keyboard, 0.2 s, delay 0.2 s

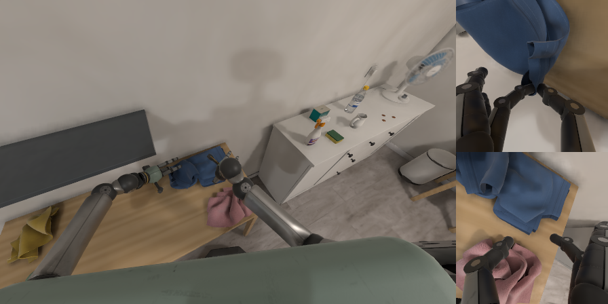R -32 652 386, -18 87 47, 58 -29 76, 60, tips 0 -40 145, 23 100 131, 0 38 147, -23 103 129. L -328 718 432, 33 67 67, -79 59 -20, 0, tips 0 16 145, 23 -78 145, 0 -1 145, -23 -85 143. Base. Head -6 52. Camera 804, 0 79 61, 100 0 0

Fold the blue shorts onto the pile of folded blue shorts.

R> d2 w1 x1 L> d1 w1 B -2 5 0.6
